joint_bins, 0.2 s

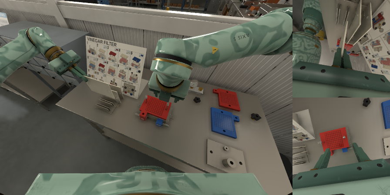R joints 114 23 -97 128 -131 113 89, 384 -80 208, 32 -13 -94, -38 -93 0, 66. L joints 83 53 -68 72 -98 122 -133, 499 285 201, -26 -66 -70, 92 -39 2, 4. Torso joints 331. Base. Head 0 52. Camera 144 0 510, 61 0 -79, 0 -100 0

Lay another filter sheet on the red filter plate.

128 128 128 128 128 128 128 154 110 142 153 169 149 97 153 0 128 128 128 128 128 128
